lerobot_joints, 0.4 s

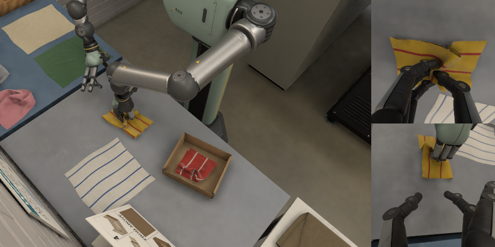R joints 89 79 -120 125 -33 1 121, 414 -231 108, 21 54 -81, 96 3 26, 45, tips 0 -32 145, 23 101 130, 0 30 146, -23 103 129. L joints 82 -3 -110 81 -69 -6 88, 455 -75 32, 1 0 -100, -6 100 0, 1, tips 0 8 144, 23 1 144, 0 -11 147, -23 4 144. Torso joints 790. Base. Camera 903 499 1202, -44 -26 -86, -62 78 8
{"right_j1.pos": 89.2, "right_j2.pos": 79.1, "right_j3.pos": -119.8, "right_j4.pos": 125.2, "right_j5.pos": -33.2, "right_j6.pos": 0.5, "right_j7.pos": 121.1, "right_grip.pos": 35, "right_thumb_x.pos": 0.0, "right_thumb_y.pos": -32.0, "right_thumb_z.pos": 145.1, "right_index_x.pos": 23.0, "right_index_y.pos": 101.3, "right_index_z.pos": 130.4, "right_middle_x.pos": 0.0, "right_middle_y.pos": 30.4, "right_middle_z.pos": 146.5, "right_ring_x.pos": -23.0, "right_ring_y.pos": 102.9, "right_ring_z.pos": 128.8, "left_j1.pos": 81.8, "left_j2.pos": -3.3, "left_j3.pos": -110.2, "left_j4.pos": 80.9, "left_j5.pos": -69.2, "left_j6.pos": -5.6, "left_j7.pos": 88.0, "left_grip.pos": 0, "left_thumb_x.pos": 0.0, "left_thumb_y.pos": 7.7, "left_thumb_z.pos": 144.3, "left_index_x.pos": 23.0, "left_index_y.pos": 1.3, "left_index_z.pos": 143.8, "left_middle_x.pos": 0.0, "left_middle_y.pos": -10.6, "left_middle_z.pos": 147.1, "left_ring_x.pos": -23.0, "left_ring_y.pos": 3.6, "left_ring_z.pos": 143.9, "t1.pos": 790.4, "forward.pos": 0.0, "left.pos": 0.0, "turn_left.pos": 0.0}

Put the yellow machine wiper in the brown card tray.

{"right_j1.pos": 89.2, "right_j2.pos": 79.1, "right_j3.pos": -119.8, "right_j4.pos": 125.1, "right_j5.pos": -33.2, "right_j6.pos": 0.5, "right_j7.pos": 121.1, "right_grip.pos": 36, "right_thumb_x.pos": 0.0, "right_thumb_y.pos": -32.6, "right_thumb_z.pos": 145.1, "right_index_x.pos": 23.0, "right_index_y.pos": 103.1, "right_index_z.pos": 129.4, "right_middle_x.pos": 0.0, "right_middle_y.pos": 30.3, "right_middle_z.pos": 146.5, "right_ring_x.pos": -23.0, "right_ring_y.pos": 103.0, "right_ring_z.pos": 128.7, "left_j1.pos": 83.9, "left_j2.pos": -2.6, "left_j3.pos": -108.0, "left_j4.pos": 83.0, "left_j5.pos": -71.8, "left_j6.pos": -3.9, "left_j7.pos": 89.2, "left_grip.pos": 0, "left_thumb_x.pos": 0.0, "left_thumb_y.pos": -6.4, "left_thumb_z.pos": 137.0, "left_index_x.pos": 23.0, "left_index_y.pos": 3.1, "left_index_z.pos": 142.8, "left_middle_x.pos": 0.0, "left_middle_y.pos": 0.7, "left_middle_z.pos": 142.7, "left_ring_x.pos": -23.0, "left_ring_y.pos": 5.6, "left_ring_z.pos": 142.9, "t1.pos": 790.5, "forward.pos": 0.0, "left.pos": 0.0, "turn_left.pos": 0.0}
